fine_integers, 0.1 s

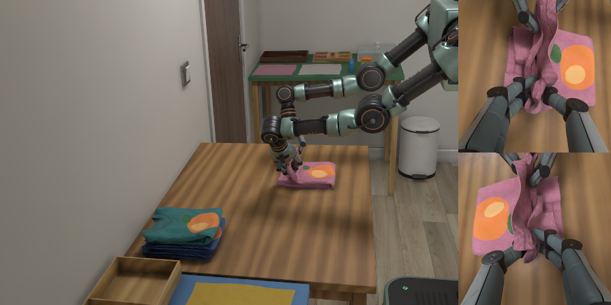R 583 -57 59, -18 51 -84, 98 0 -21, 0, tips 0 -8 146, 12 5 148, -12 6 147. L 583 58 58, -18 -51 -84, -98 0 21, 0, tips 0 10 146, 12 -4 147, -12 -4 147. Base. Camera 385 1736 861, 22 -89 -39, -97 -21 -7
58332,-5650,5882,-18938,-17843,-3159,0,0,-847,14621,1152,473,14769,-1151,552,14699,58260,5804,5768,18935,-17784,3085,0,0,967,14621,1151,-408,14732,-1151,-369,14733,0,0,0

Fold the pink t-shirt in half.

58484,-5665,5932,-18980,-18004,-3396,0,0,953,13521,1152,-927,13919,-1152,-698,13949,58506,5826,5763,18990,-17973,3353,49,0,-833,13621,1152,842,13982,-1151,831,13983,22,-14,0
